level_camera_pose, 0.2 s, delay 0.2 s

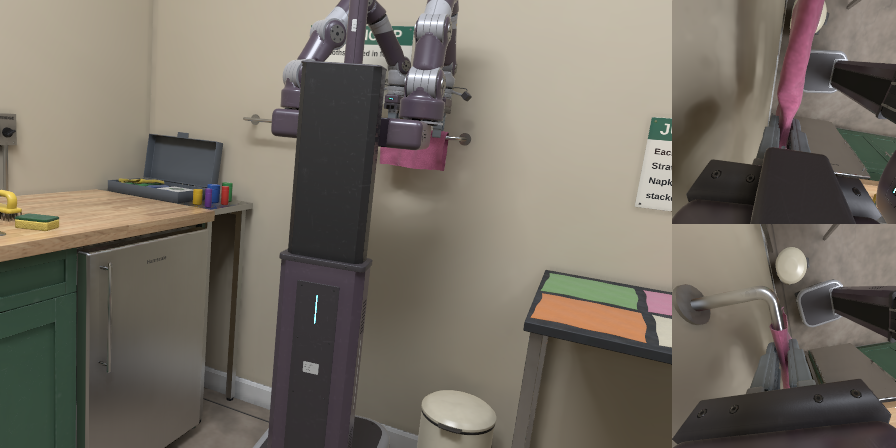R 351 1 1895, 0 100 -1, -43 -1 -90, 16. L 202 4 1966, 0 100 0, -43 0 -90, 16. Base. Camera 1270, 2 18 98, 100 -9 0
R588500724500600499457499410016 L550501741500600500457500410016 B500500500

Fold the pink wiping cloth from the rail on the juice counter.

R588498724500600499457499410012 L550499742500600500457500410012
